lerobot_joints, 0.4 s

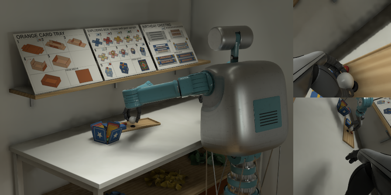R joints 44 37 -21 137 -117 100 172, 416 -165 124, 13 -12 -98, 43 90 -5, 96, tips 15 -27 114, 21 121 115, 4 121 115. L joints 79 54 -79 110 36 -82 83, 568 290 46, 4 2 -100, -91 -42 -4, 37, tips 15 -21 124, 24 -73 125, 6 -73 125. Torso joints 230. Base. Camera -1413 1514 740, 81 -54 -24, -55 -83 1
{"right_j1.pos": 43.8, "right_j2.pos": 37.0, "right_j3.pos": -21.5, "right_j4.pos": 136.7, "right_j5.pos": -117.2, "right_j6.pos": 100.4, "right_j7.pos": 172.3, "right_grip.pos": 100, "right_thumb_x.pos": 14.8, "right_thumb_y.pos": -27.4, "right_thumb_z.pos": 114.3, "right_index_x.pos": 20.8, "right_index_y.pos": 121.1, "right_index_z.pos": 114.6, "right_middle_x.pos": 3.8, "right_middle_y.pos": 121.4, "right_middle_z.pos": 115.5, "left_j1.pos": 78.5, "left_j2.pos": 53.9, "left_j3.pos": -78.6, "left_j4.pos": 109.7, "left_j5.pos": 36.1, "left_j6.pos": -81.6, "left_j7.pos": 83.4, "left_grip.pos": 39, "left_thumb_x.pos": 15.2, "left_thumb_y.pos": -21.4, "left_thumb_z.pos": 124.2, "left_index_x.pos": 23.7, "left_index_y.pos": -73.4, "left_index_z.pos": 125.4, "left_middle_x.pos": 6.4, "left_middle_y.pos": -73.5, "left_middle_z.pos": 125.3, "t1.pos": 230.1, "forward.pos": 0.0, "left.pos": 0.0, "turn_left.pos": 0.0}

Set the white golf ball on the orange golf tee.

{"right_j1.pos": 43.9, "right_j2.pos": 37.0, "right_j3.pos": -21.5, "right_j4.pos": 136.8, "right_j5.pos": -117.2, "right_j6.pos": 100.5, "right_j7.pos": 172.4, "right_grip.pos": 100, "right_thumb_x.pos": 14.2, "right_thumb_y.pos": -28.0, "right_thumb_z.pos": 114.0, "right_index_x.pos": 20.7, "right_index_y.pos": 121.2, "right_index_z.pos": 114.5, "right_middle_x.pos": 3.8, "right_middle_y.pos": 121.6, "right_middle_z.pos": 115.7, "left_j1.pos": 85.6, "left_j2.pos": 59.0, "left_j3.pos": -74.6, "left_j4.pos": 114.5, "left_j5.pos": 45.4, "left_j6.pos": -86.4, "left_j7.pos": 78.1, "left_grip.pos": 23, "left_thumb_x.pos": 15.4, "left_thumb_y.pos": -30.0, "left_thumb_z.pos": 122.6, "left_index_x.pos": 23.6, "left_index_y.pos": -67.3, "left_index_z.pos": 124.2, "left_middle_x.pos": 6.3, "left_middle_y.pos": -67.4, "left_middle_z.pos": 124.1, "t1.pos": 230.1, "forward.pos": 0.0, "left.pos": -0.1, "turn_left.pos": 0.0}
